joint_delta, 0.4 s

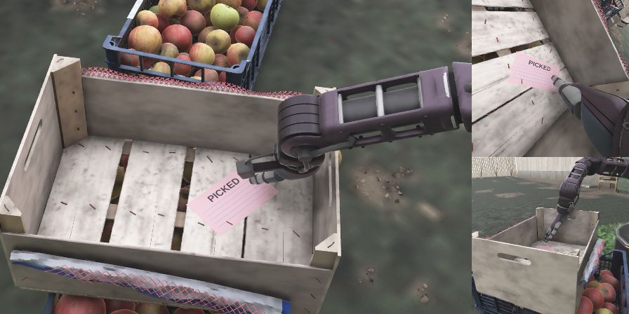R joints 103 20 -126 70 -81 65 -103, 580 -119 322, -38 16 -91, 77 -49 -41, 24, tips 47 87 63, 22 118 84, 4 128 85, -15 122 82, -34 104 71. Torso joints 63. Camera 218 340 1122, 46 -45 -76, -67 -74 3

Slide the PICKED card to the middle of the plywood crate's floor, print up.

R499496500495499491574500t500500500i501502497m500500500r500500500l500501500
